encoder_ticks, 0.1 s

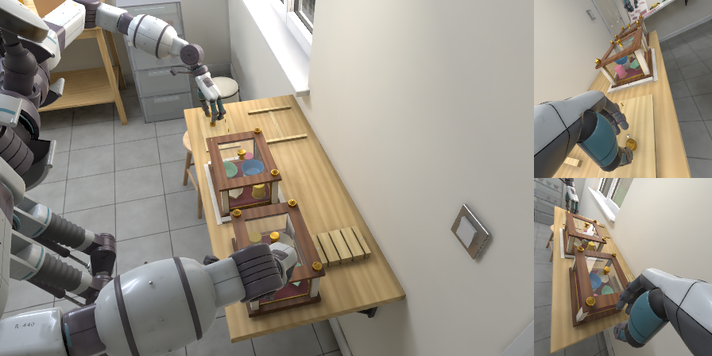R joints 129 88 -105 97 114 -60 -43, 626 -560 236, 0 -1 -100, 70 71 0, 27, tips 21 34 153, 34 82 154, 8 81 154. L joints 105 78 -100 106 109 -41 -46, 617 384 66, 0 0 -100, -50 86 0, 36, tips 21 -30 153, 34 -86 154, 9 -86 154. Torso joints 461. Base. Camera 474 -1040 1067, 19 69 -70, 97 -25 1
3512,3051,858,3154,3346,1367,1557,27,21,34,153,34,82,154,8,81,154,3243,2934,906,3257,3288,1580,1529,36,21,-30,153,34,-86,154,9,-86,154,461,0,0,2048

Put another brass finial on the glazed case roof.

3513,3051,859,3154,3346,1366,1559,27,21,34,153,34,81,154,8,81,154,3237,2926,889,3246,3294,1601,1513,35,21,-30,153,34,-85,154,9,-86,154,460,0,0,2048
